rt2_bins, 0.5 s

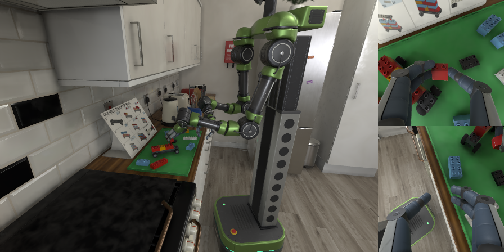R 373 1 974, 38 47 -80, 86 -49 12, 38, tips 0 -28 145, 12 27 147, -12 27 147. L 582 34 981, 54 -34 -77, -65 -74 -13, 23, tips 0 19 143, 12 -20 146, -12 -22 146. Base. Camera 558 1092 1460, -8 -93 -35, -100 9 0

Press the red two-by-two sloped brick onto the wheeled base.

0 128 128 128 128 128 128 178 128 128 128 128 128 128 128 128 128 118 145 142 127 123 198 238 128 128 128 128 128 128 128 128 128 128 128 128
